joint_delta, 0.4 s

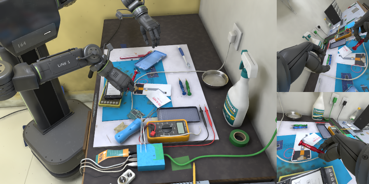R joints 83 11 -96 94 45 -60 101, 529 130 73, -4 40 -92, 100 4 -2, 7, tips 11 31 104, 21 49 106, 5 51 105, -9 35 47, -18 35 43. L joints 128 83 -128 127 57 -46 49, 499 300 173, 26 -5 -97, -95 17 -26, 33, tips 13 -16 104, 20 -62 106, 5 -61 105, -8 -33 55, -18 -33 50. Torso joints 607. Camera 1048 -332 707, -51 51 -69, 73 68 -5

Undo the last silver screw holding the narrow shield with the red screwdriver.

R412598566540479679530493t503516494i497488496m500494497r500500500l500500500 L506477505489560505448499t500500500i500500500m500500500r500500500l500500500
